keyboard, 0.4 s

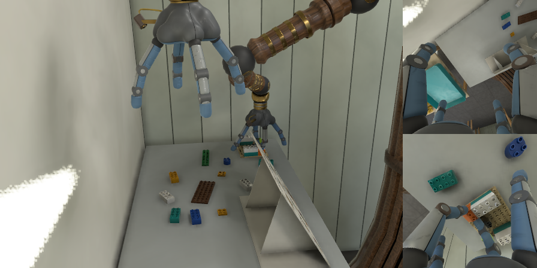R 235 718 1648, 0 100 -1, -21 1 98, 25, tips 0 -19 178, 127 0 172, 0 26 178, -116 0 177. L -33 218 783, 0 100 0, -29 0 96, 195, tips 0 110 179, 110 0 179, 0 -110 179, -110 0 179. Camera 769, -2 37 93, 100 5 0

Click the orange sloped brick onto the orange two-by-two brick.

R> d1 f12 s1 x15 thumb 0 1 -2 middle 0 2 1 L> d1 s1
